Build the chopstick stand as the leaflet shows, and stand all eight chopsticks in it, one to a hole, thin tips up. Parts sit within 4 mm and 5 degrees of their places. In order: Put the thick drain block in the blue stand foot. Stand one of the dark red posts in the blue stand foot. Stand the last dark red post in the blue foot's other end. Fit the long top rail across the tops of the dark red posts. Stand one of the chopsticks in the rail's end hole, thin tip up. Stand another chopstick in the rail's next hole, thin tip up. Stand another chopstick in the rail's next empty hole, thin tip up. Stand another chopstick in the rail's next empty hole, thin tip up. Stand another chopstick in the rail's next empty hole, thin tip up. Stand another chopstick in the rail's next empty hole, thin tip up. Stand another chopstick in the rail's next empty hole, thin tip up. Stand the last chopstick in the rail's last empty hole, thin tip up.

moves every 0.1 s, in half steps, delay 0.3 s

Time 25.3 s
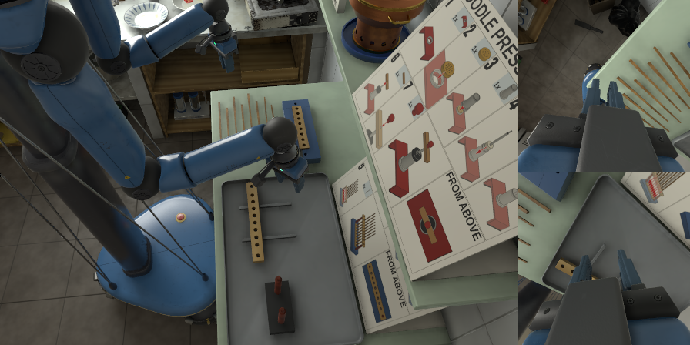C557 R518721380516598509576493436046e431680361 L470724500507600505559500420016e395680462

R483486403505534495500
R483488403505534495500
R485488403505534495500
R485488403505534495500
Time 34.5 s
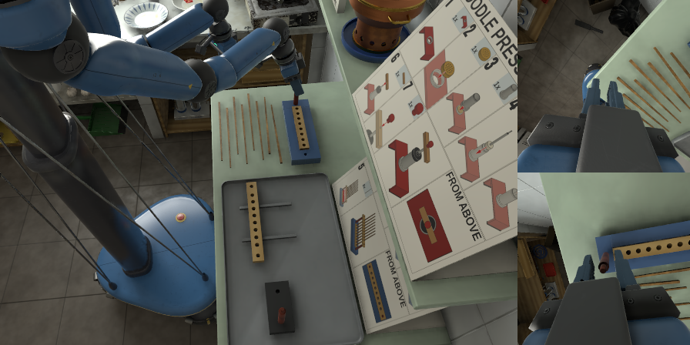C557 R528724475534594503510500400036e461655410 L470724500507600505559500420016e395680462

hold
hold
R492480497
R483458492500500500508
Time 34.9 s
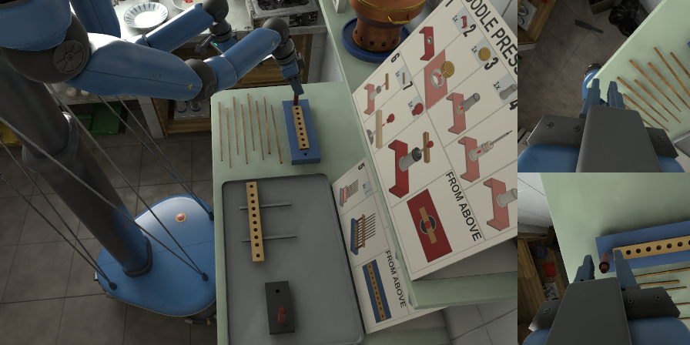C557 R528724475534594503510500400036e461655410 L470724500507600505559500420016e395680462

R478448471
R475448442
R481466415
R487488399
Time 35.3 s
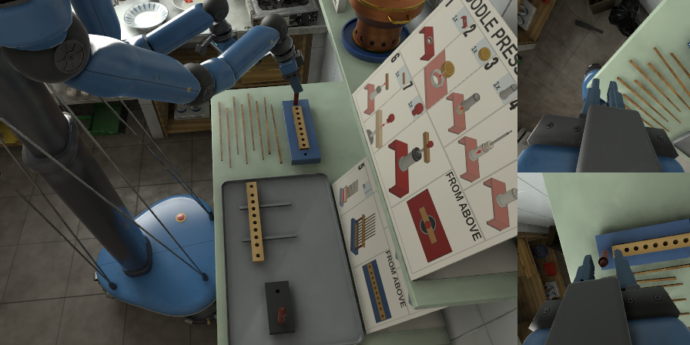C557 R527721474534594503510500400036e459657408 L470724500507600505559500420016e395680462

R490500394
R490502392
R490502392
R490502392
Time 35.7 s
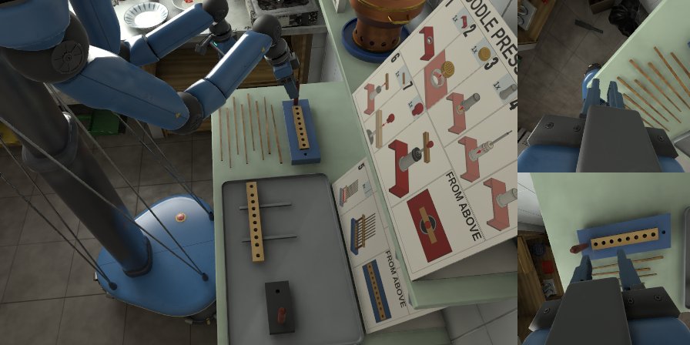C557 R522712457534594504510500401044e452668394 L470724500507600505559500420016e395680462

R490502392
R492500392
R492500394
R490502394
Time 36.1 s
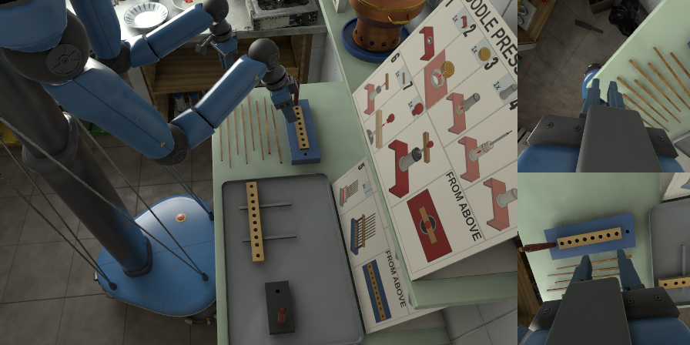C557 R520712434534594504510500401044e444676378 L470724500507600505559500420016e395680462

R490502394
R490500394
R490500394
R490500396
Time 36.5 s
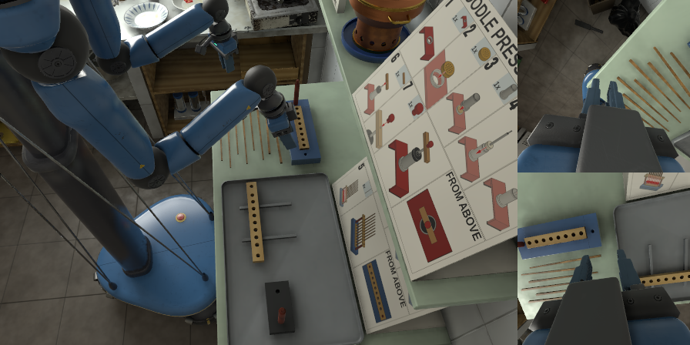C557 R518712410534594504510500401044e434679366 L470724500507600505559500420016e395680462

R491500396
R492500394
R492500394
R492500394
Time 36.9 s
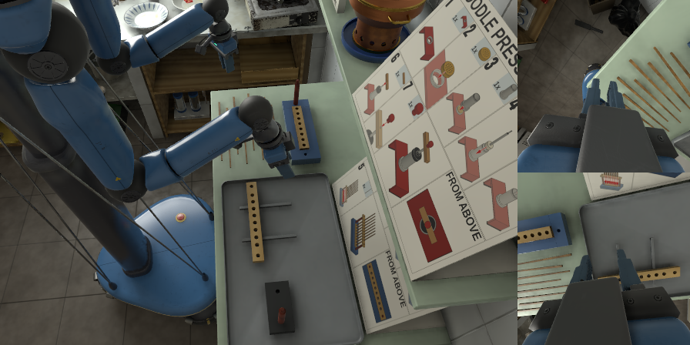C557 R516712386534594504510501401044e424680359 L470724500507600505559500420016e395680462

R490500394
R490500394
R492500394
R492500394
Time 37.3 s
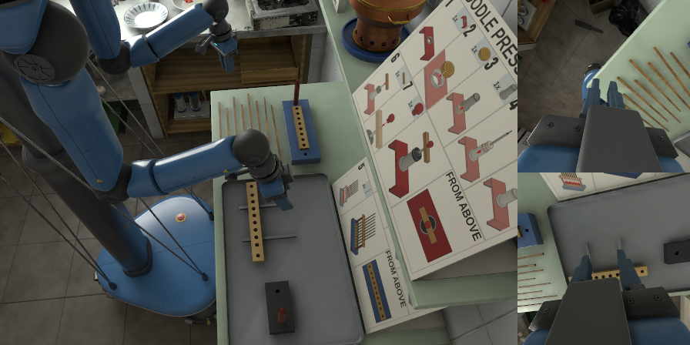C557 R514712363534594504510501401044e417680359 L470724500507600505559500420016e395680462

R492500392
R492500392
R492500392
R492500394
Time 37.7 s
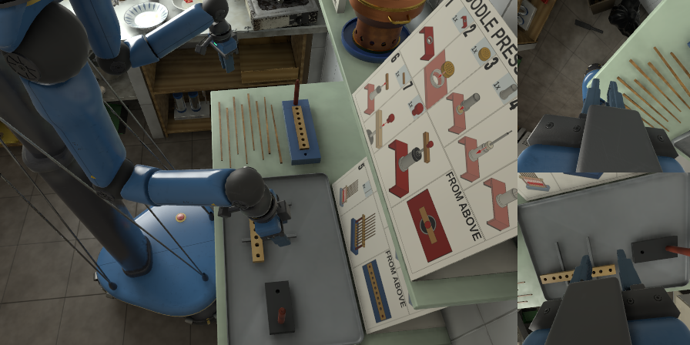C557 R511712339534594504510501401044e419680361 L470724500507600505559500420016e395680462

R493500398
R494500406
R493500430
R496500455
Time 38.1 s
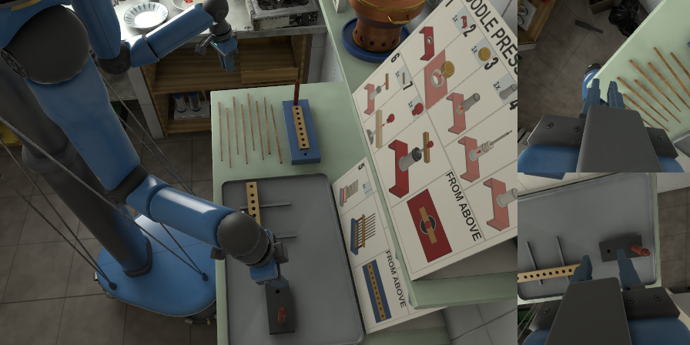C557 R509712316534594504510500401044e426680357 L470724500507600505559500420016e395680462

R499498478
hold
hold
hold
